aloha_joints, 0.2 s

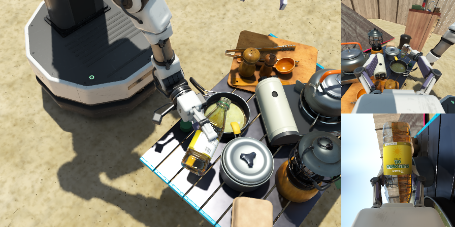R joints 79 -19 68 34 80 -95, 709 -135 524, 97 -25 -5, -3 8 -100, 57. L joints 110 22 111 106 -80 1, 570 186 691, 59 -80 -7, -80 -60 10, 96. Torso joints 421. Camera 923 -522 1395, -34 36 -87, 69 73 4
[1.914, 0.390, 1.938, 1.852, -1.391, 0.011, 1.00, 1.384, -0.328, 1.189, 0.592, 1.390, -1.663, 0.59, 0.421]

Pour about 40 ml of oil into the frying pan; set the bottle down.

[1.914, 0.391, 1.938, 1.852, -1.391, 0.011, 1.00, 1.396, -0.332, 1.204, 0.598, 1.373, -1.634, 0.55, 0.421]
